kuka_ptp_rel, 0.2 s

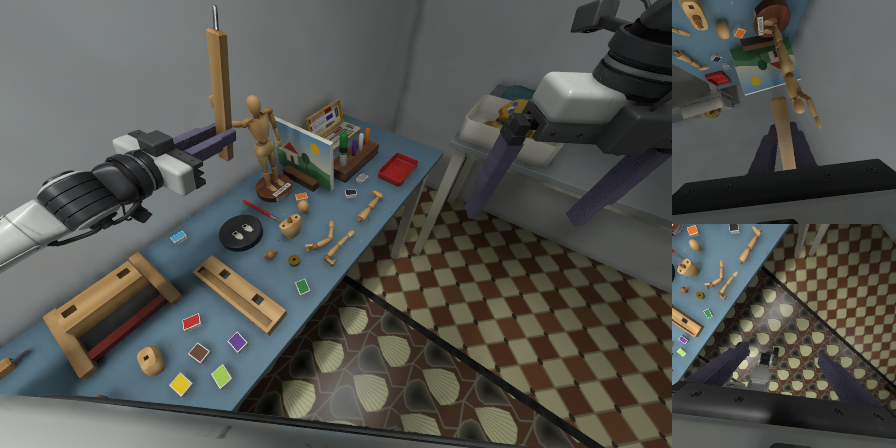R joints 114 52 -95 110 109 -98 59, 408 -229 343, 0 0 -100, 0 -100 0, 128. L joints 14 67 -23 121 -164 24 41, 591 276 319, 93 -31 -18, 34 92 17, 23. Torso joints 384. Base. Camera 146 7 607, 63 6 -78, 9 -100 0

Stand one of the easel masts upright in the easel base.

R: PTP_REL {A1 0.03, A2 -0.17, A3 0.02, A4 -0.13, A5 0.04, A6 -0.05, A7 0.04}
L: PTP_REL {A1 -0.16, A2 0.11, A3 0.12, A4 -0.03, A5 0.00, A6 -0.15, A7 0.09}
L: GRIP(0.4)
SET_base({forward -7.5, left -0.9, turn_left 6.44})
